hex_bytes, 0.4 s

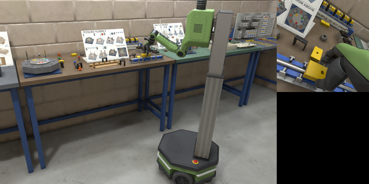R 87 543 2089, -4 100 -6, -36 5 93, 35, tips 15 22 124, 24 70 125, 6 73 125, -10 43 56. Base. Camera 1472, 1 41 91, 100 -3 0

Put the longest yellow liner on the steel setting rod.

7FF81484C80882081ACA7800800800800800800800800800800800800800800800
